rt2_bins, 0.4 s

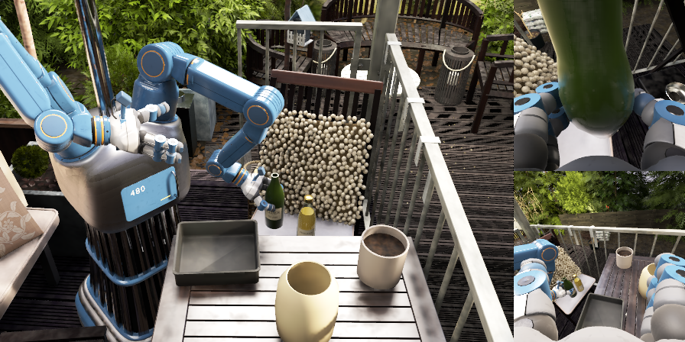R 460 -74 1195, 36 91 -18, 90 -39 -18, 115, tips 0 -72 116, 15 70 117, -15 70 117. L 317 368 671, 73 47 -50, 54 -84 0, 58, tips 0 41 115, 14 -39 117, -17 -40 117. Camera 1256 -507 1751, -61 52 -60, 65 76 0

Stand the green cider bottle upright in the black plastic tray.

0 128 128 128 128 128 128 0 128 128 128 128 128 128 128 128 128 166 116 194 127 127 82 160 128 128 128 128 128 128 129 128 128
